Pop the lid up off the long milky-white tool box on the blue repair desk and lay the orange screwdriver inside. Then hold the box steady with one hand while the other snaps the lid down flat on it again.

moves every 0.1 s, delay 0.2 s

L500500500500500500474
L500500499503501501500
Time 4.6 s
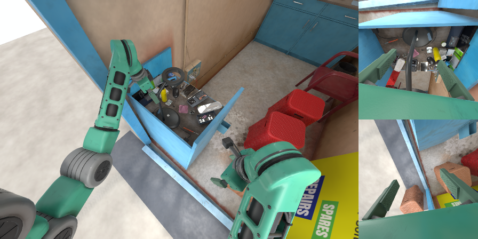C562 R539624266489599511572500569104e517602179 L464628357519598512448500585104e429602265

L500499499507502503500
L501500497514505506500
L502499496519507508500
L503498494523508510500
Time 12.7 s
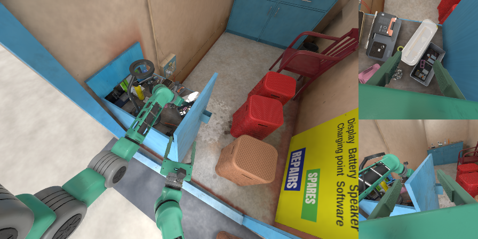C562 R502625296521500598598500479088e514633143 L502669380541579546575500434078e435619266

R475500504500495500500 L459501504500494500500 B504497475
R475500504500495500500 L459501504500494500500 B504497474
R474500504500494500500 L458500504500494500500 B504497474
R476500504500494500500 L460500502500495500500 B504496475
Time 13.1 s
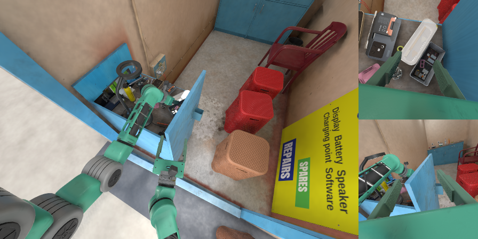C562 R493625298513500599599500487088e514633146 L487669382537579549579500439078e430621262

R475501502500494500500 L460500501500495500500 B504496475
R475500502500495500500 L460500500500494500500 B504496476
R475500502500495500500 L460500500500494500500 B504497476
R476499502500495500500 L461500499500495500500 B504497476
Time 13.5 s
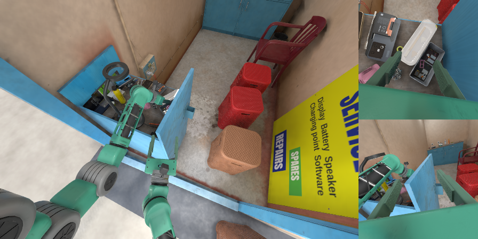C562 R483625299506500600600500494088e513633148 L471669383534579551583500445078e426622258

R477500501500494500500 L463500498500495500500 B504497477
R479500501500495500500 L465500497500495500500 B503497478
R480501500499495500500 L466500497500495501500 B503497479
R479500500500495500500 L467501498500496501500 B503497480
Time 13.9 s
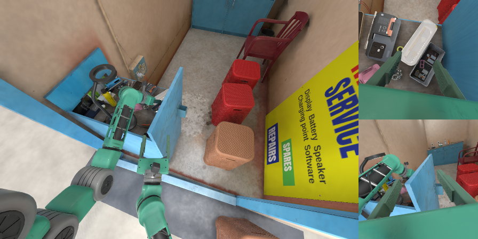C562 R474625300499500600600500501088e513634150 L457669382530579554587500451078e423623255

R481500500500496499500 L469500498500496500500 B503498481
R483500500500496500500 L472501497500496500500 B503498482
R483500499500496500500 L473500496500496500500 B503498484
R485500499500496500500 L476500496500497500500 B502498486
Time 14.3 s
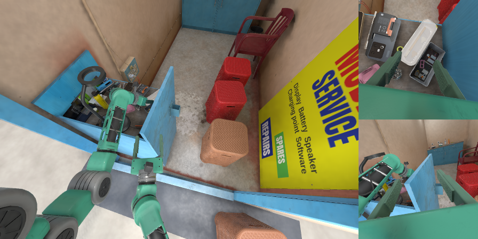C562 R467625300494500600600500506088e512634152 L444669381527579555590500456078e422623252

R487500499500497500500 L479500496500497500500 B502498487
R488500499500498500500 L480500497500497500500 B502498488
R489500499500498500500 L483500498 B502498489
R491500499500498500500 L486500498500498500500 B501499491
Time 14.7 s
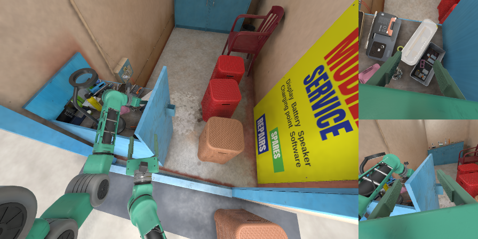C562 R461625299489500599599500511088e512634153 L435669380525579557592500460078e421623249

R493500499500498500500 L489500498 B501499493
R494500500 L491500498 B501499495
L495500499500499500500 B501500497
R499499500 L498500500
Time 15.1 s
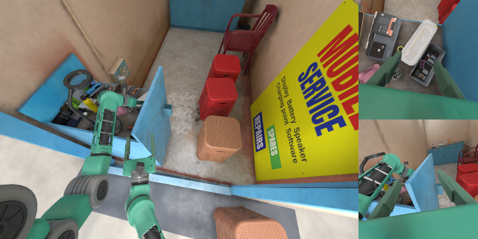C562 R458625299486500599599500514088e512634154 L430669379523579557593500462078e421623248

R499500500 L498500500
hold
hold
hold
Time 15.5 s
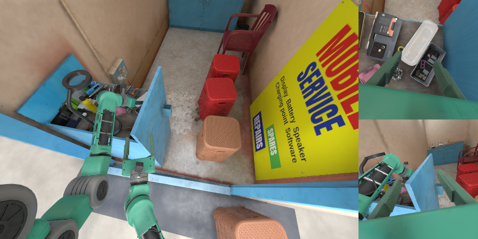C562 R457625299486500599599500514088e512634154 L429669379523579557593500463078e421623248

hold
L505503509500503500500
L511507518499508501500
L518511532498513501500
L522513540498516501500
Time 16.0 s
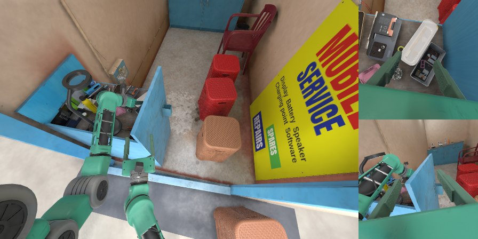C562 R457625299486500599599500514088e512634154 L429669379523579557592500462078e421623249

L525516545498518501500
L525517543498518502500
L520518534498514501500
L515519524499509501500
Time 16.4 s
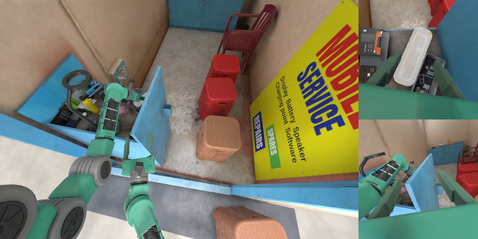C562 R457625299486500599599500514088e512634154 L437675393533580549583500444078e420620268

L509520513
L505519506500502500500
L502512502
L500505501500500500500
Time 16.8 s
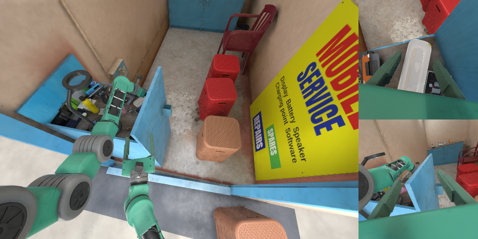C562 R457625299486500599599500514088e512634154 L444682404538582543574500433078e421614284

hold
L500501499500500500472
hold
hold
